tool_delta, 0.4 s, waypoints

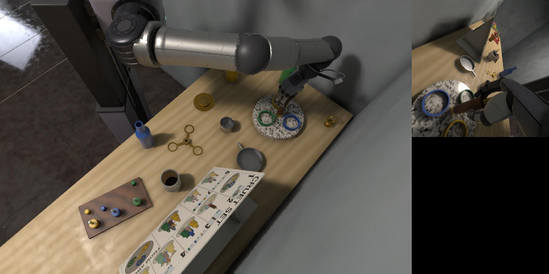R 268 748 475, 1 100 1, -86 1 -51, 25, tips 11 20 104, 19 57 105, 6 59 105, -8 36 47. Base. Camera 873, 0 91 42, 100 0 0

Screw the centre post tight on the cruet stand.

R500500500499499378502t501499500i500503500m500500500r500498508 B500500500
